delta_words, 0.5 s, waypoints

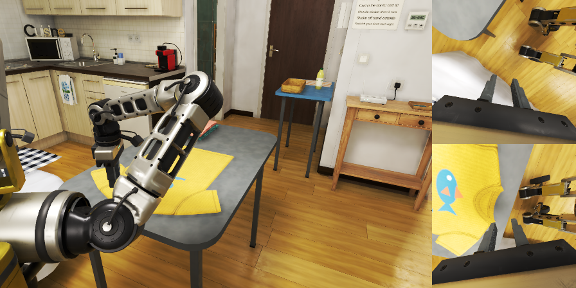R -290 422 668, 0 100 1, 8 1 -100, 32. L -588 423 642, 0 100 0, 8 0 -100, 32. Base. Camera 545, 1 41 91, 100 -2 0

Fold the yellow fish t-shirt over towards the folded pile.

R right 1 away 1 tipaway 0 L right 1 away 2 tipaway 0 B566493369
